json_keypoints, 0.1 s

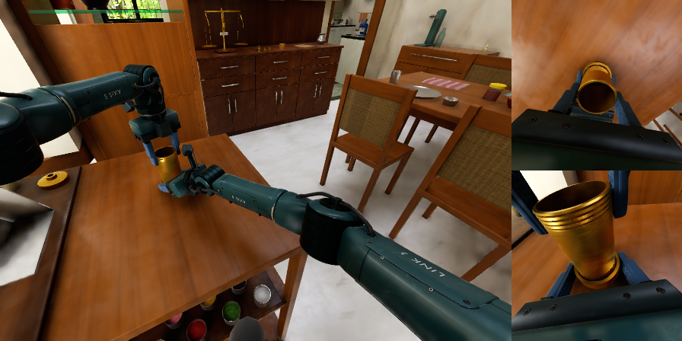R 636 237 15, 57 70 -44, 78 -63 1, 76. L 638 240 105, 0 0 -100, 76 -65 0, 62. Base. Camera 116 -3 443, 79 -3 -61, -3 -100 0
{"right": {"points": [567.9, 153.4, 68.6, 598.5, 266.9, 14.8, 673.0, 206.8, 15.7]}, "left": {"points": [638.5, 240.8, 225.2, 669.3, 213.5, 105.3, 607.3, 267.0, 105.2]}, "base": [0.0, 0.0, 0.000]}

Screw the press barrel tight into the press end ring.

{"right": {"points": [568.0, 153.4, 68.7, 602.4, 263.7, 14.9, 669.3, 209.8, 15.6]}, "left": {"points": [638.8, 240.9, 224.3, 653.3, 207.1, 104.6, 625.5, 273.4, 104.1]}, "base": [-0.1, 0.1, 0.000]}
